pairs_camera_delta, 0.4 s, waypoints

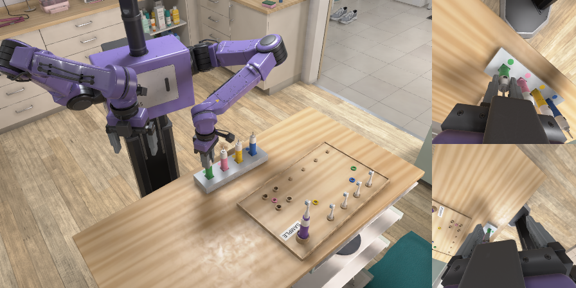R -221 12 981, 5 75 66, -99 -5 13, 94. L -29 65 1297, 5 75 66, 45 -60 66, 25. Base. Camera 1004, -5 -76 -65

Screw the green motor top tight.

R: position x=+0 y=+0 z=+0 | L: position x=+0 y=+0 z=+0 rotation rx=+2.5 ry=+36.7 rz=+31.8 grip=-25 | base forward=+0 left=+0 turn_left=+0.0
